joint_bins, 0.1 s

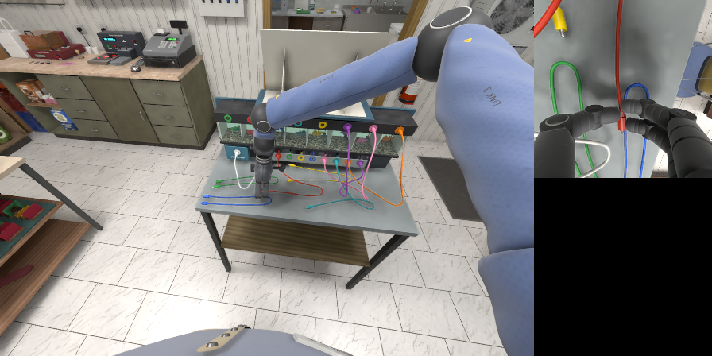R joints 102 8 -121 101 -57 10 -3, 678 100 28, -6 4 -100, -100 -8 6, 3, tips 0 -15 159, 15 5 159, -15 14 160. Torso joints 741. Base. Camera 138 8 707, 68 9 -73, 13 -99 0

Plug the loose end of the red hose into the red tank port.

129 129 129 129 127 129 128 0 128 128 128 128 128 128 128 128 128 128 128 128 128
